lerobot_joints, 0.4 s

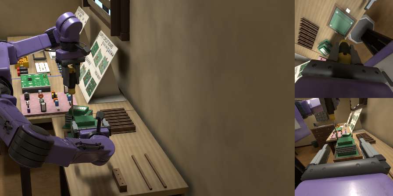R joints 82 77 68 122 22 -52 68, 380 -99 922, 2 100 0, 100 -2 0, 94. L joints 96 29 111 118 -19 -139 -102, 343 46 1038, 0 0 -100, -93 -36 0, 32. Torso joints 676. Base. Camera 120 -1618 1591, 28 90 -35, 96 -29 2
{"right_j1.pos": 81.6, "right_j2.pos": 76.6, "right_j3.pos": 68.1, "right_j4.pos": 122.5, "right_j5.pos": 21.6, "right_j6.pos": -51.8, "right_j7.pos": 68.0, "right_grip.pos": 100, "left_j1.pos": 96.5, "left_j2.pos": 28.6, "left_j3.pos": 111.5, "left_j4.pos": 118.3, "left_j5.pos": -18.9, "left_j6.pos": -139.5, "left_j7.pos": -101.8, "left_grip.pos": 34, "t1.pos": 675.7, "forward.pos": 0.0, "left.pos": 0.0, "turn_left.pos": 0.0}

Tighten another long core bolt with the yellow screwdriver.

{"right_j1.pos": 81.5, "right_j2.pos": 76.5, "right_j3.pos": 68.0, "right_j4.pos": 122.4, "right_j5.pos": 21.7, "right_j6.pos": -51.9, "right_j7.pos": 67.9, "right_grip.pos": 100, "left_j1.pos": 110.3, "left_j2.pos": 31.8, "left_j3.pos": 99.0, "left_j4.pos": 118.2, "left_j5.pos": -22.7, "left_j6.pos": -122.3, "left_j7.pos": -61.0, "left_grip.pos": 0, "t1.pos": 676.3, "forward.pos": 0.0, "left.pos": -0.1, "turn_left.pos": 0.0}
